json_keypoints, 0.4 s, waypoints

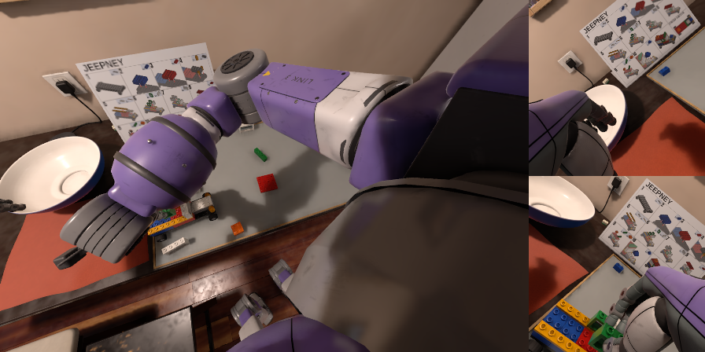R 395 59 158, 0 -1 -100, 97 -25 1, 11, tips 15 34 124, 24 59 125, 7 59 125, -10 42 56. L 515 309 222, 0 0 -100, -87 50 0, 96, tips 15 12 123, 21 -106 124, 4 -106 125, -13 -107 122. Base. Head -41 61. Camera 119 -42 585, 37 -32 -87, -66 -75 0
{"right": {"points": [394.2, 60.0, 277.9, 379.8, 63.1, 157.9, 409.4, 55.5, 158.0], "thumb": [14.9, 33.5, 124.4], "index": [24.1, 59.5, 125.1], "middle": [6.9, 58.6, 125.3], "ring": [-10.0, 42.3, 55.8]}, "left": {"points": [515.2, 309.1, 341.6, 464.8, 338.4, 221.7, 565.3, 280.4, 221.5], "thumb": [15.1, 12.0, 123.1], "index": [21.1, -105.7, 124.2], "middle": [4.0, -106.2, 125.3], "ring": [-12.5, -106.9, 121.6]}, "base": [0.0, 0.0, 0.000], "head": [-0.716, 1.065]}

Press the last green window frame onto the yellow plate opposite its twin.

{"right": {"points": [392.1, 65.3, 242.3, 383.5, 68.0, 122.3, 402.8, 62.9, 122.4], "thumb": [16.8, 52.0, 118.0], "index": [22.7, 52.1, 122.6], "middle": [6.0, 49.5, 121.2], "ring": [-10.0, 42.4, 55.7]}, "left": {"points": [515.5, 308.7, 340.9, 465.1, 337.9, 221.0, 565.5, 279.9, 220.8]}, "base": [-0.1, 0.1, 0.000]}
